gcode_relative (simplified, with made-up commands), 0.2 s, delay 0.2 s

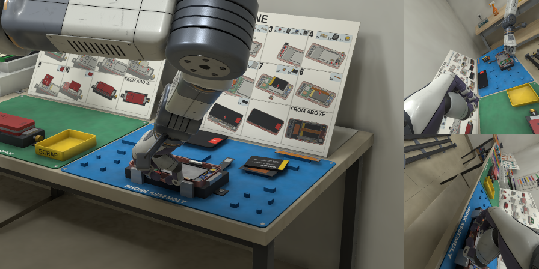R 412 -362 25, 42 -15 -89, 30 95 -2, 7, tips 18 31 107, 18 61 108, 6 45 64, -10 42 58, -22 42 52. L 676 9 265, -5 -20 -98, -3 98 -20, 0, tips 14 -39 123, 22 -48 125, 4 -49 124, -12 -51 122, -28 -53 110. Base. Camera -652 -806 561, 88 31 -36, 32 -95 -1

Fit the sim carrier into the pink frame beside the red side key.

T1 G91 G1 X2.5 Y0.1 Z0.0 A0.0 B0.0 C0.0 S0.0
